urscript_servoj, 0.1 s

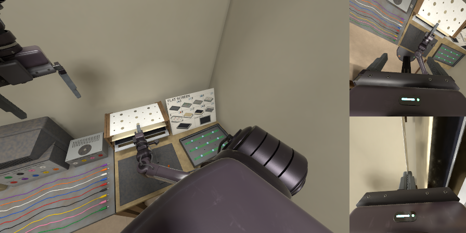R joints 5 -1 -28 70 51 8 -77, 621 -200 193, 92 -38 0, 0 0 -100, 1. L joints 148 -6 -134 68 -77 71 147, 512 25 603, 0 0 -100, 0 -100 0, 110. Torso joints 921. Base. Head -43 47. Camera 115 -55 806, 50 -46 -73, -68 -73 0
servoj([0.0956, -0.0115, -0.4854, 1.2182, 0.8897, 0.1442, -1.3407]) # right
rq_move(253) # right
servoj([2.5882, -0.0976, -2.3421, 1.1831, -1.3422, 1.2345, 2.5615]) # left
rq_move(0) # left
set_torso([0.921])
set_base([0.000, 0.000, 0.0000])
set_head([-0.7477, 0.8210])

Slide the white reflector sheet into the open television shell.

servoj([-0.0191, -0.0027, -0.5386, 1.3500, 0.9470, 0.1553, -1.3830]) # right
rq_move(255) # right
servoj([2.5905, -0.0939, -2.3373, 1.1883, -1.3438, 1.2311, 2.5637]) # left
set_head([-0.7462, 0.8209])
